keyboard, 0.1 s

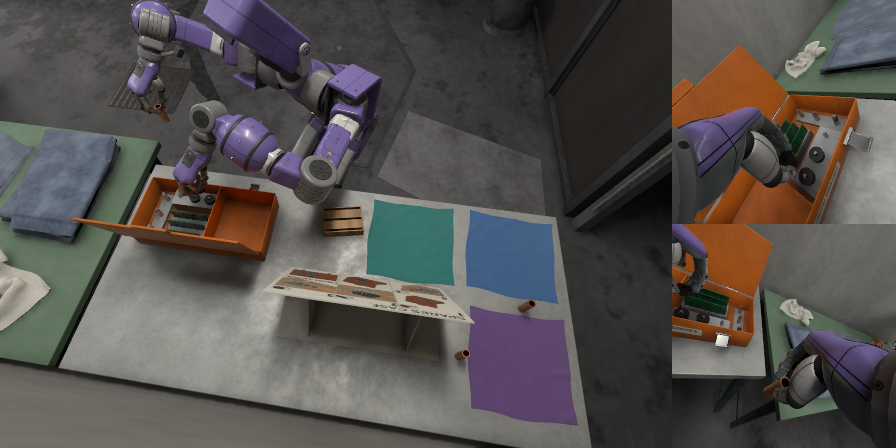R -521 772 789, 0 100 0, -63 0 -77, 12, tips 15 32 124, 23 58 125, 6 60 126, -10 43 56. L -376 821 545, 1 100 0, 68 -1 73, 22, tips 15 -29 124, 24 -65 125, 6 -66 126, -10 -43 56. Base. Camera 955, 1 89 46, 100 -1 0

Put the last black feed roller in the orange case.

R> x12 L> a14 f2 w3 x15
